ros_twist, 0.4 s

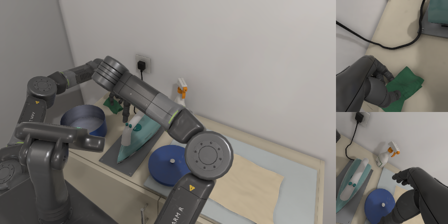R 429 82 298, 0 0 -100, 100 0 0, 96, tips 15 -12 123, 21 106 124, 4 106 125, -13 107 122, -28 104 102. L 635 420 7, -28 14 -95, -85 42 31, 9, tips 15 -28 125, 16 -59 126, 6 -44 69, -10 -41 61, -22 -40 56. Camera -12 -327 836, 62 41 -68, 58 -81 4

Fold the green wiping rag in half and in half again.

right_twist: {linear: {x: 0.000, y: -0.001, z: 0.000}, angular: {x: 0.00, y: 0.00, z: 0.00}}
right_gripper: {position: 0.096}
right_thumb: {thumb_x: 0.000, thumb_y: 0.000, thumb_z: 0.000}
right_index: {index_x: 0.000, index_y: 0.000, index_z: 0.000}
right_middle: {middle_x: 0.000, middle_y: 0.000, middle_z: 0.000}
right_ring: {ring_x: 0.000, ring_y: 0.000, ring_z: 0.000}
right_little: {little_x: 0.000, little_y: 0.000, little_z: 0.000}
left_twist: {linear: {x: 0.001, y: -0.001, z: -0.001}, angular: {x: -0.14, y: -0.28, z: 0.00}}
left_gripper: {position: 0.028}
left_thumb: {thumb_x: 0.000, thumb_y: 0.000, thumb_z: 0.000}
left_index: {index_x: -0.002, index_y: -0.023, index_z: -0.009}
left_middle: {middle_x: 0.000, middle_y: -0.001, middle_z: 0.004}
left_ring: {ring_x: 0.000, ring_y: 0.000, ring_z: 0.000}
left_little: {little_x: 0.000, little_y: 0.000, little_z: 0.000}
